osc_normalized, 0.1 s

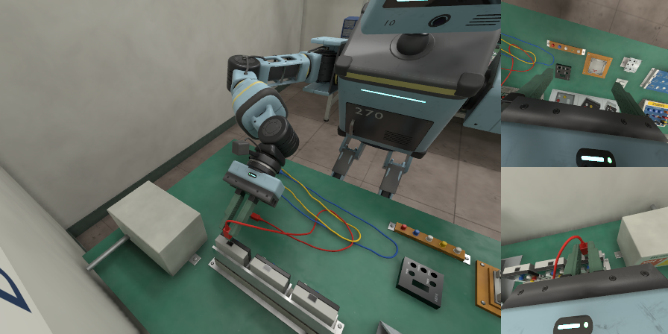R 758 -147 156, 87 1 -49, 1 -100 0, 14. L 442 289 286, 0 0 -100, 0 100 0, 110. Base. Camera 936 49 536, -60 -46 -66, -58 81 -4

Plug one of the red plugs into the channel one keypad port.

[0.003, -0.002, -0.017, 0.000, 0.000, 0.000, 1.00, 0.000, 0.000, 0.000, 0.000, 0.000, 0.000, -1.00, 0.000, 0.000, 0.000]
